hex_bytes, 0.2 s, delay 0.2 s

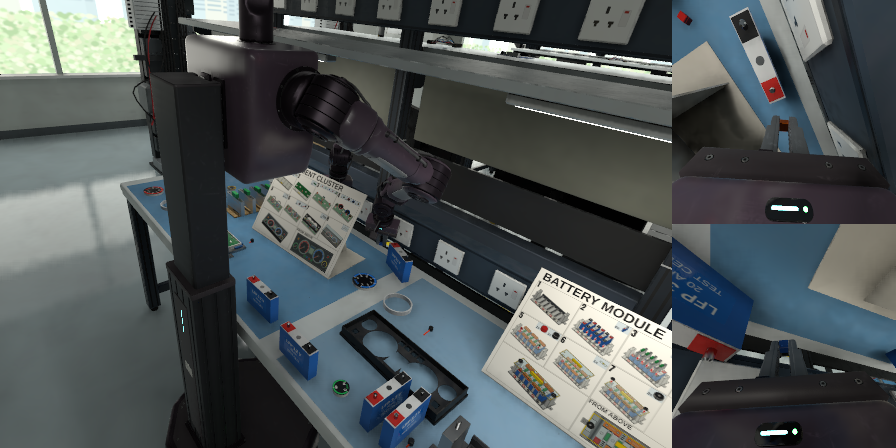R 230 709 1191, 13 91 39, -94 -1 33, 12. L 51 654 1354, -2 99 13, 98 -1 20, 12. Base. Camera 764, 4 48 88, 100 -9 0

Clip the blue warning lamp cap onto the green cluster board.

7EF7C4700800800800EEA80E8007FC8047FF7F3FF0800800800
